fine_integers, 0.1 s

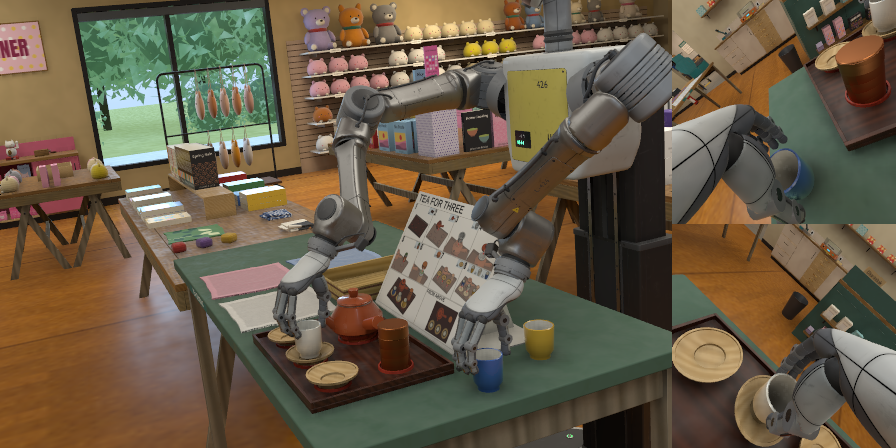R 757 74 89, 1 0 -100, 98 21 1, 49, tips 13 16 134, 25 80 136, 7 83 135, -11 76 131. L 520 346 61, 1 0 -100, -98 -22 -1, 83, tips 11 -1 134, 25 -100 136, 6 -101 135, -11 -101 131. Base. Camera 1152 1383 593, -34 -92 -21, -92 37 -11
75729,7440,8876,19628,24408,119,4890,1293,1610,13396,2476,7961,13568,682,8278,13529,-1073,7623,13113,52031,34601,6074,-24503,19646,-133,8290,1057,-146,13365,2454,-10029,13575,634,-10083,13548,-1112,-10103,13106,0,0,0

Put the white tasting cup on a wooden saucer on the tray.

75751,7402,8661,19627,24403,116,3421,895,3327,13099,2393,7075,13361,645,7596,13343,-1059,7496,13087,52030,34601,6078,-24492,19636,-116,8280,1087,-172,13338,2447,-10011,13577,635,-10090,13543,-1118,-10159,13102,26,5,0
